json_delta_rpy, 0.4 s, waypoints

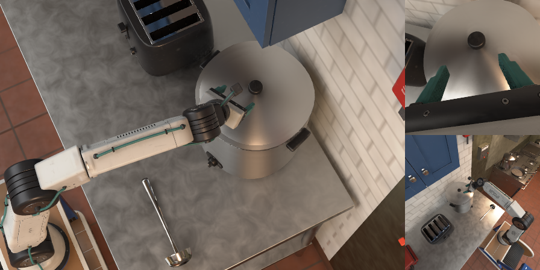R 923 -12 410, 62 35 -70, 48 -88 -1, 80. Camera 552 -636 2069, 14 32 -94, 90 -44 -2

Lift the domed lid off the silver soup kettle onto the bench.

{"arm": {"position": {"x": 30.4, "y": 14.9, "z": -6.1}, "rotation": {"roll": -1.0, "pitch": 1.2, "yaw": 0.5}}}
